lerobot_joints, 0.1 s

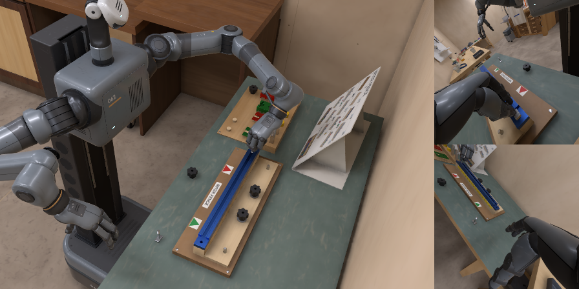R joints -49 63 68 139 103 -77 -9, 337 -418 184, 0 -1 -100, 91 42 0, 96, tips 17 -13 122, 29 106 123, 6 107 125, -18 107 121. L joints 60 72 -52 99 126 -79 -61, 515 195 91, -11 -3 -99, 17 98 -5, 2, tips 18 -33 126, 24 -54 124, 6 -49 123, -13 -42 59. Torso joints 627. Camera 905 -860 1179, -32 64 -70, 86 50 6
{"right_j1.pos": -48.6, "right_j2.pos": 62.9, "right_j3.pos": 68.3, "right_j4.pos": 139.1, "right_j5.pos": 102.7, "right_j6.pos": -77.3, "right_j7.pos": -9.0, "right_grip.pos": 100, "right_thumb_x.pos": 16.9, "right_thumb_y.pos": -12.8, "right_thumb_z.pos": 121.9, "right_index_x.pos": 29.1, "right_index_y.pos": 106.0, "right_index_z.pos": 123.5, "right_middle_x.pos": 5.6, "right_middle_y.pos": 107.1, "right_middle_z.pos": 124.6, "right_ring_x.pos": -18.0, "right_ring_y.pos": 106.9, "right_ring_z.pos": 121.1, "left_j1.pos": 59.6, "left_j2.pos": 71.7, "left_j3.pos": -52.0, "left_j4.pos": 99.4, "left_j5.pos": 126.1, "left_j6.pos": -79.2, "left_j7.pos": -61.1, "left_grip.pos": 3, "left_thumb_x.pos": 18.1, "left_thumb_y.pos": -32.6, "left_thumb_z.pos": 125.7, "left_index_x.pos": 24.1, "left_index_y.pos": -53.8, "left_index_z.pos": 124.0, "left_middle_x.pos": 5.6, "left_middle_y.pos": -49.3, "left_middle_z.pos": 123.0, "left_ring_x.pos": -13.5, "left_ring_y.pos": -42.3, "left_ring_z.pos": 58.9, "t1.pos": 626.8}

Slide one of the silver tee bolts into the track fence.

{"right_j1.pos": -48.8, "right_j2.pos": 62.1, "right_j3.pos": 68.1, "right_j4.pos": 139.1, "right_j5.pos": 102.6, "right_j6.pos": -77.2, "right_j7.pos": -9.7, "right_grip.pos": 100, "right_thumb_x.pos": 16.8, "right_thumb_y.pos": -12.7, "right_thumb_z.pos": 121.9, "right_index_x.pos": 29.1, "right_index_y.pos": 105.9, "right_index_z.pos": 123.5, "right_middle_x.pos": 5.6, "right_middle_y.pos": 107.0, "right_middle_z.pos": 124.6, "right_ring_x.pos": -18.0, "right_ring_y.pos": 106.8, "right_ring_z.pos": 121.1, "left_j1.pos": 61.5, "left_j2.pos": 68.5, "left_j3.pos": -53.8, "left_j4.pos": 100.7, "left_j5.pos": 124.4, "left_j6.pos": -76.6, "left_j7.pos": -57.8, "left_grip.pos": 0, "left_thumb_x.pos": 17.5, "left_thumb_y.pos": -48.0, "left_thumb_z.pos": 121.2, "left_index_x.pos": 24.4, "left_index_y.pos": -52.9, "left_index_z.pos": 123.8, "left_middle_x.pos": 5.6, "left_middle_y.pos": -48.3, "left_middle_z.pos": 123.0, "left_ring_x.pos": -13.5, "left_ring_y.pos": -42.3, "left_ring_z.pos": 58.0, "t1.pos": 629.4}
